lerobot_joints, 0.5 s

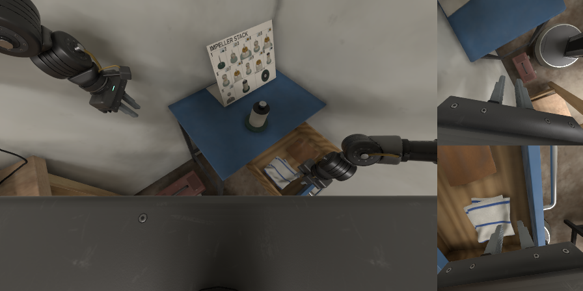R joints 72 66 -119 129 -49 -35 14, 298 -372 780, 8 5 -100, -80 -59 -10, 30. L joints 118 54 -111 127 -67 9 -110, 459 287 1052, 14 -21 -97, -99 6 -16, 22. Torso joints 763. Base. Head 0 62. Camera 115 0 1440, 47 0 -88, 0 -100 0
{"right_j1.pos": 72.1, "right_j2.pos": 66.4, "right_j3.pos": -119.5, "right_j4.pos": 128.8, "right_j5.pos": -48.7, "right_j6.pos": -34.8, "right_j7.pos": 13.9, "right_grip.pos": 27, "left_j1.pos": 117.5, "left_j2.pos": 53.6, "left_j3.pos": -111.3, "left_j4.pos": 126.7, "left_j5.pos": -67.1, "left_j6.pos": 9.2, "left_j7.pos": -110.5, "left_grip.pos": 20, "t1.pos": 763.3, "forward.pos": 0.0, "left.pos": 0.0, "turn_left.pos": 0.0, "pan.pos": -0.1, "tilt.pos": 61.9}

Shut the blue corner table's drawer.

{"right_j1.pos": 68.5, "right_j2.pos": 90.8, "right_j3.pos": -117.8, "right_j4.pos": 129.4, "right_j5.pos": -24.4, "right_j6.pos": -23.0, "right_j7.pos": -19.2, "right_grip.pos": 27, "left_j1.pos": 117.5, "left_j2.pos": 53.7, "left_j3.pos": -111.3, "left_j4.pos": 126.7, "left_j5.pos": -67.1, "left_j6.pos": 9.2, "left_j7.pos": -110.5, "left_grip.pos": 20, "t1.pos": 763.3, "forward.pos": -0.1, "left.pos": 0.0, "turn_left.pos": 0.0, "pan.pos": 0.0, "tilt.pos": 61.9}
